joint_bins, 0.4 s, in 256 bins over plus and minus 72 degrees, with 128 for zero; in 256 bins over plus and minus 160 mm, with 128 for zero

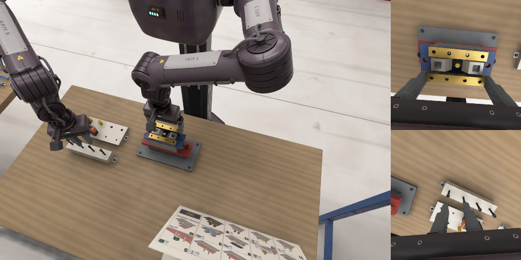R joints 106 36 -126 96 -63 11 -62, 502 -202 172, 0 0 -100, 51 -86 0, 26. L joints 96 19 -113 115 -68 -3 4, 354 40 154, 0 0 -100, 1 -100 0, 103. Torso joints 871. Base. Camera 709 287 857, -46 -18 -87, -31 95 -3

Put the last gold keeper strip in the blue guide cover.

128 128 128 128 128 128 128 60 126 127 127 126 129 127 126 217 128 128 128 128
